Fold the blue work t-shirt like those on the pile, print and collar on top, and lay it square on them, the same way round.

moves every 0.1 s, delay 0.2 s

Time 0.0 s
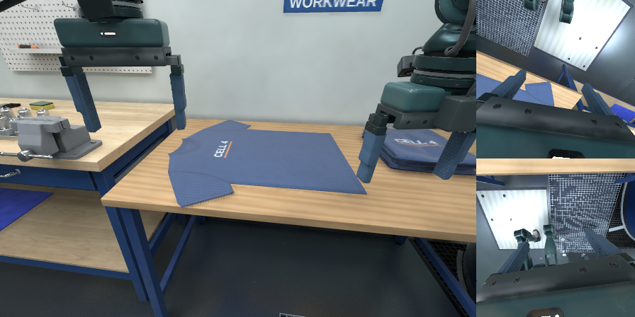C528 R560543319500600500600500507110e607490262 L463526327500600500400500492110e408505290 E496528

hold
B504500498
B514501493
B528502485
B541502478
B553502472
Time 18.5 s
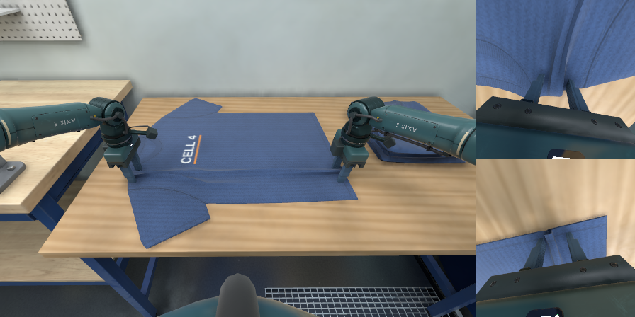C542 R575621368500600501500501400041e601547300 L421620369500600500499500400043e398541302 E500542

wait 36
R500502500500500500494 L499503499500500500494
hold
R501502500500500500494
R501502500
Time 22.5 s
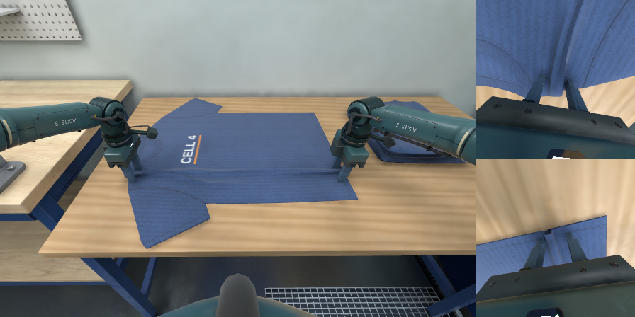C542 R575621368500600501500501400036e601547300 L421620369500600501499501400035e398541302 E500542

R501502500499500499494 L500503500499500500494
hold
hold
hold
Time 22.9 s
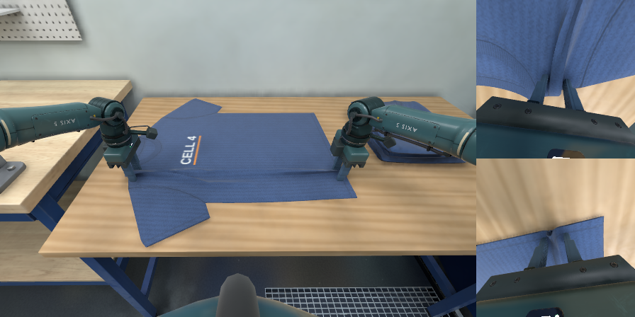C542 R575621368501600500500500400029e601547300 L421620369500600500499500400029e399541302 E500542

R500502500500500500494 L500503499500500500494
hold
hold
hold
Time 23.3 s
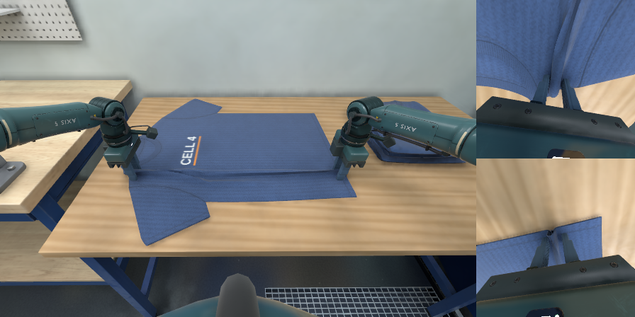C542 R575621368501600500500500400024e601547300 L421620369500600501499501400023e398541302 E500542

R500502500500500500494 L499503500499500500494
hold
hold
hold
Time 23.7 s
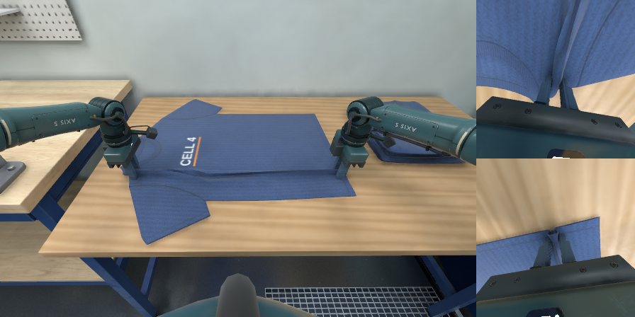C542 R575621368500600501500501400018e601547300 L421620369500600500499500400018e399541302 E500542

R501502500500500500494 L500503499500500500494
hold
hold
hold
R500502500499501500496 L499503499499499501496
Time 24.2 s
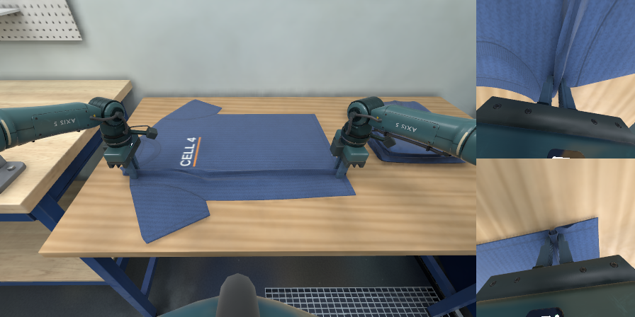C542 R575621368500600501500501400012e601547300 L421620369500600501499501400012e398541302 E500542

hold
R500502500500500500497 L499503500
hold
hold
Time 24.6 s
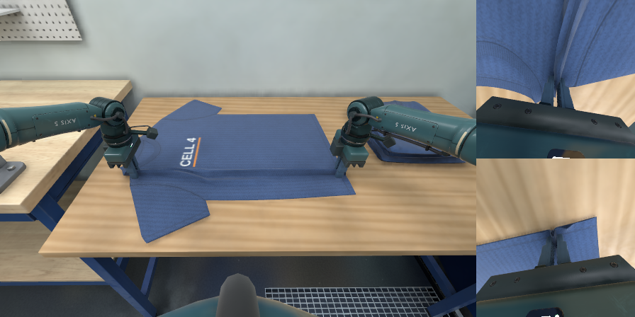C542 R575621369500600500499500400007e600547300 L421620369500600500500500400008e399541302 E500542

hold
hold
hold
L499503500500500500500
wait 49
R500495500 L499497500500500500500
R501489500501500500500 L499490501501500500500
R501483502502500500500e505496497 L499484502502500500495e497488498
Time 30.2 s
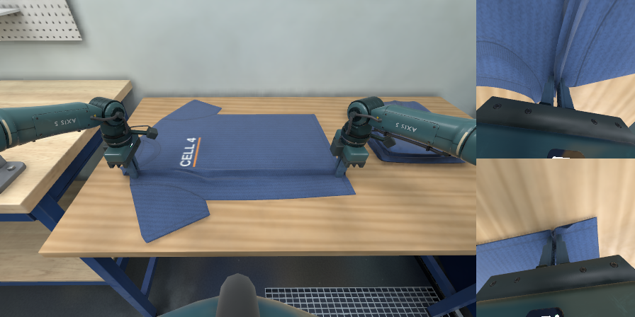C542 R575620368500600501500501400005e601547300 L421620369500600500500500400007e398540302 E500542

R501482502502500500500e504491498 L500482502502500500500
R500482503502500500500 L500482503502500500500
R500482504 L499482504
R500481503501500500500 L499480504502500500500
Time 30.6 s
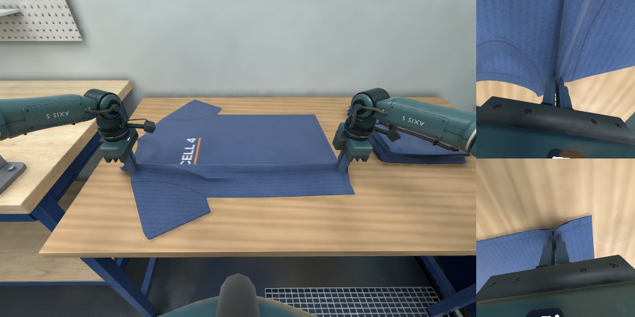C542 R575613369500600504500504400005e603544299 L421614370500600503500503400004e397536301 E500542

R500480504502500500500 L500480504502500500500
R500479505504500500500 L499479505504500500500
R501477507505500500500 L500479507505500500500
R501476509506500500500 L500477509506500500500
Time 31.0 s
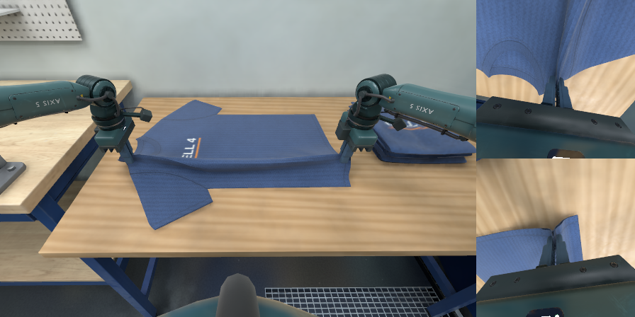C542 R575606371500600506500506400005e603542299 L421606371500600505500505400004e396534300 E500542

R500475511506500500500 L500476510506500500500
R500475512506500500500 L499474512506500500500
R500475512506500500500 L499474513506500500500
R500474513507500500500 L499474514506500500500
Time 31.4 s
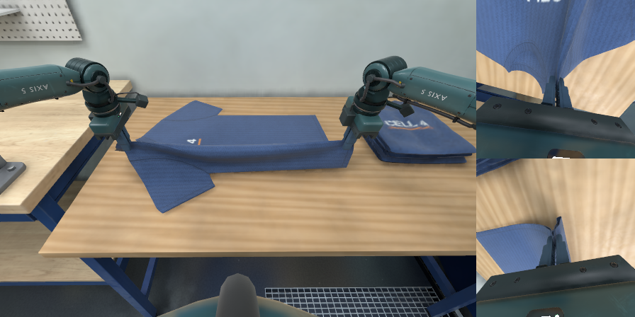C542 R575596375500599514500514401005e605538298 L421597375500599514500514401004e395530298 E500542

R500474514507500500500 L500474514506500500500
R500474515506500500500 L500474514506500500500
R500475515506500499500 L500475514507500500500
R500476514506500499500 L499477514507500500500
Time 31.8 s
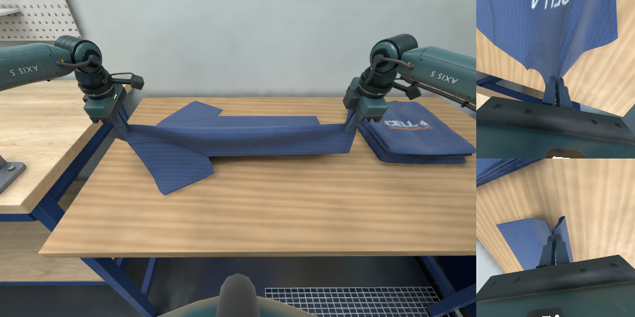C542 R575584381500597524500524403005e604533298 L421584381500597523500523403004e396525298 E500542

R500477513506500500500 L500477514506500501500
R501478512506500500500 L500478513505500501500
R500480512505500500500 L500480512505500500500
R500481512505500500500 L499481511505500500500
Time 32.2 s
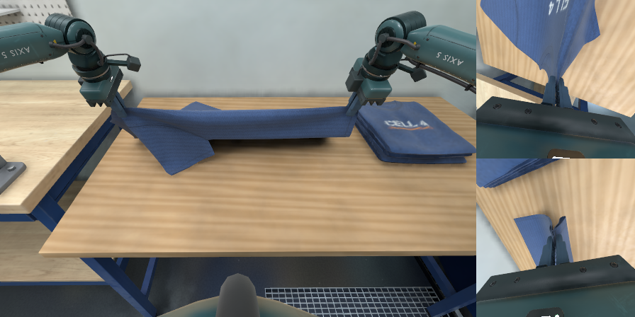C542 R575575386500595532500532405005e602530299 L421575387500595531499531405004e397523299 E500542

R499481512505500500500 L500481512505500500500
R501482511505500500500 L501482512505500500500
R500483511504500500500 L500483512505500500500
R500483511504500500500 L499483511504500500500
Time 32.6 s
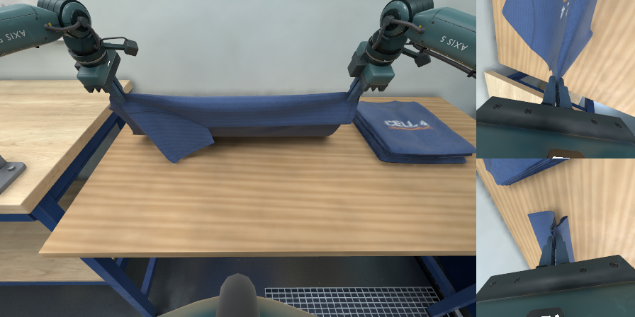C542 R575567391500592538500538408005e600527300 L421567392500593538499538407004e399521300 E500542

R500484511504500500500 L499484511504500500500
R500490507503500500500 L501490507
hold
hold
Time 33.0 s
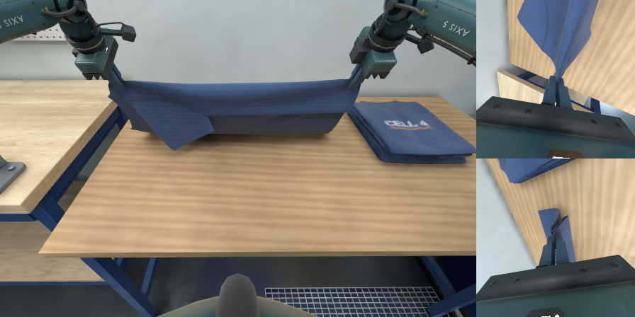C542 R575561395500591542500542409005e597525301 L421561396500591542499542409004e402519301 E500542

L499500500
Le501496499
hold
R501500500
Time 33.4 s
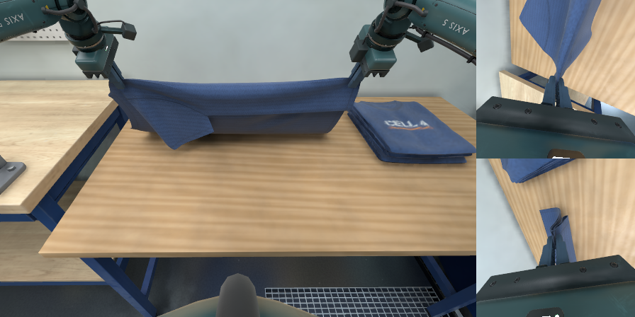C542 R575561395500590543500543410005e597525301 L421561396500591542499542409004e402519301 E500542

hold
hold
hold
hold
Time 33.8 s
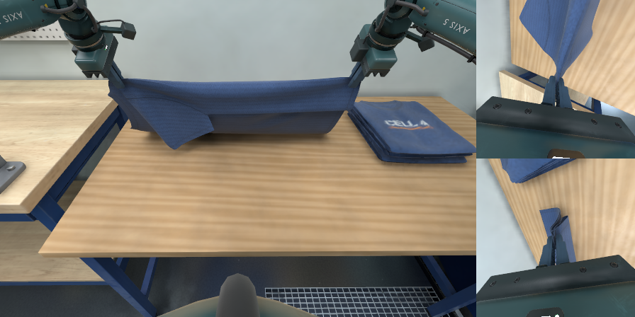C542 R575561395500590543500543410005e597525301 L421561396500591542499542409004e402518301 E500542

hold
hold
hold
hold
hold
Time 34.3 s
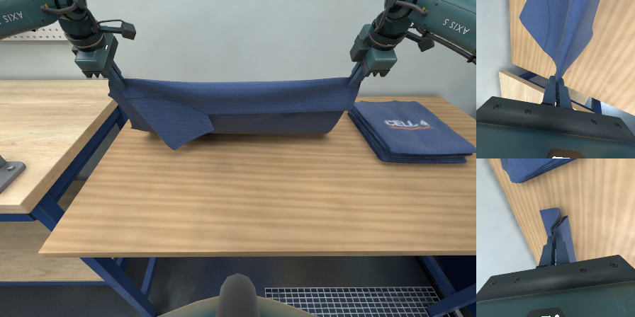C542 R575561395500590543500543410005e597525301 L421561396500591542499542409004e402518301 E500542

hold
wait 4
Le497510500
Le496518502
Le497520503
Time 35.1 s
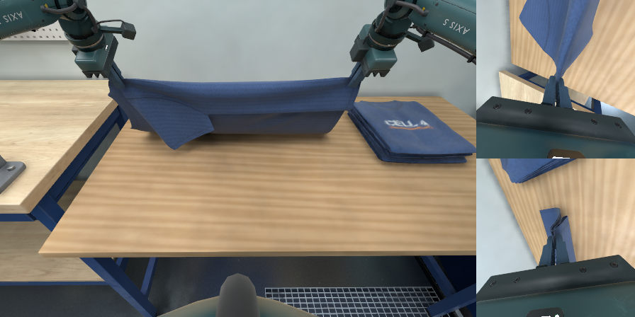C542 R575561395500590543500543410005e597525301 L421561396500591542499542409004e402519301 E500542

Le499518504
Le500518504
Le501518504
Le502519504
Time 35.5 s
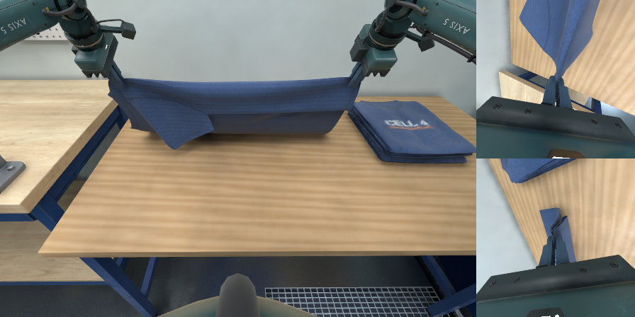C542 R575561395500590543500543410005e597525301 L421561396500591542499542409004e401527302 E500542

Le503520503
Le504519503
Le506517505
Le507517505
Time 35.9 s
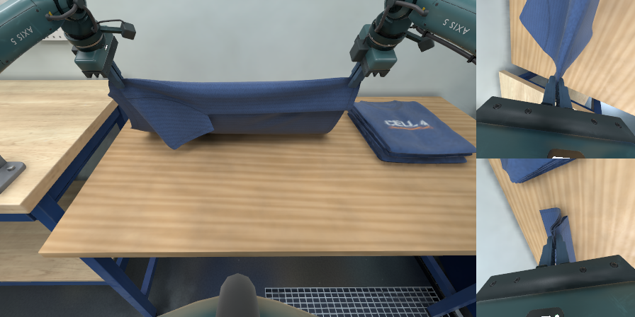C542 R575561395500590543500543410005e597525301 L421561396500591542499542409004e402533304 E500542

Re500497499 L500500500e509517504
Le510517505
Le510515504
L500500500e512515505
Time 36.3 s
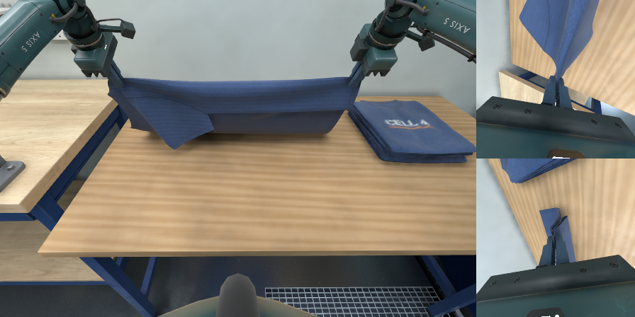C542 R575560395500590543500543410005e597524301 L421561396500591542499542409004e406541306 E500542

Le513514505
R500500500 Le512512504
Re500509502
Re499516504
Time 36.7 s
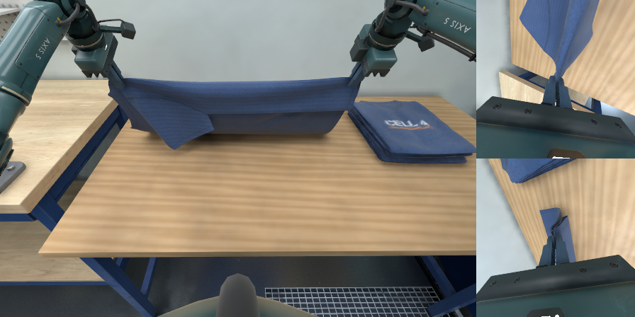C542 R575561395500590543500543410005e597524301 L421561396500591542499542409004e410546308 E500542

Re499519503
Re498518503
R500500500e496519504
Re495518504
